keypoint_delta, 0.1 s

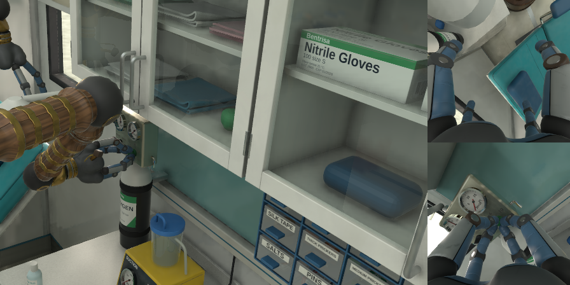R -207 669 1352, 77 0 64, -5 100 5, 6, tips 0 -13 177, 13 4 177, 0 13 177, -12 -4 177. L -589 554 1445, 10 100 1, -63 7 -77, 195, tips 0 110 179, 110 0 179, 0 -110 179, -110 0 179. Camera 1055, 4 41 91, 100 -9 0

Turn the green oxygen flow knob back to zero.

R499500498499506501499493500t500511493i483496490m499483489r518504489 L500500500500500500500500499
